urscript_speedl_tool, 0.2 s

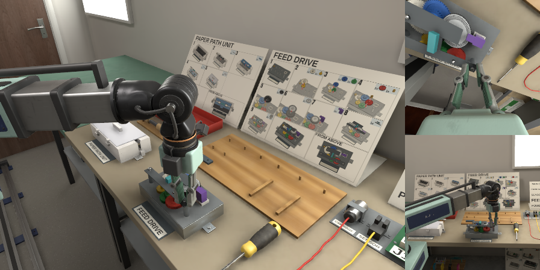R -54 421 469, 0 100 0, 91 0 -41, 16. Base. Camera 512, -2 50 87, 100 4 0

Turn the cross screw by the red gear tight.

speedl(in_tool([0.000, 0.000, -0.001, 0.00, 0.00, -2.06]), a=5)
rq_move(212)
set_base([0.000, 0.000, 0.00])
